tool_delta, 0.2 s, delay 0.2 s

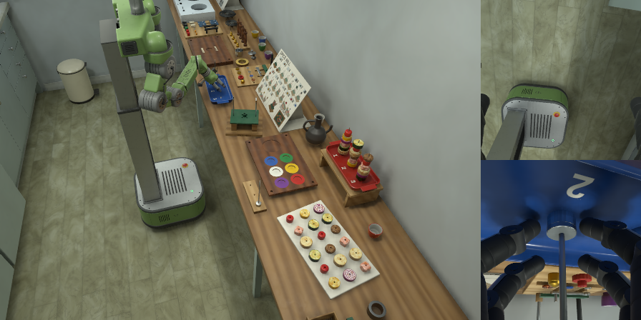R -128 1257 1893, 47 83 30, -54 0 84, 31, tips 18 -24 146, 18 23 147, -18 23 147, -18 -23 147. L -631 1207 2400, 0 100 0, 92 0 38, 126, tips 18 74 147, 18 -74 147, -18 -74 147, -18 74 147. Base. Camera 2141, 0 71 70, 100 0 0

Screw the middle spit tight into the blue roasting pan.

R502510498445499419500t500500500i500501500m500500499r500500499 L501501501500500500500 B500500500
